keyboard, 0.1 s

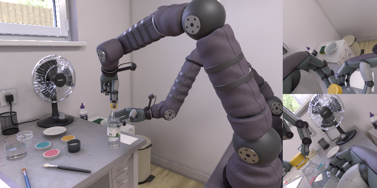R -117 336 855, -72 26 -65, -67 0 74, 49, tips 15 10 140, 21 73 140, 4 75 140, -12 73 136, -27 72 121. L -118 243 852, 0 100 -1, 17 -1 -99, 22, tips 15 -22 139, 24 -59 140, 6 -59 140, -9 -37 58, -23 -35 52. Camera 452, 0 23 97, 100 -1 0

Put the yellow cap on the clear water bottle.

R> x15 L> e10 x15 thumb 1 -3 -1 index -1 2 -1 middle 0 2 -1
